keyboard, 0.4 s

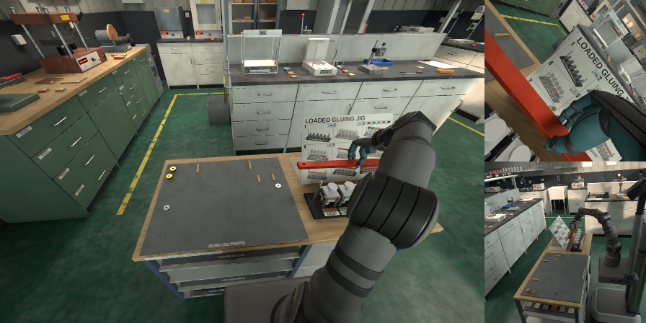R 402 422 478, 5 100 -4, -13 5 99, 23, tips 15 18 106, 18 54 106, 3 53 107. Base. Camera 632, 0 67 75, 100 0 0

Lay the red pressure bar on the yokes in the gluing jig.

> d51 f28 s13 x14
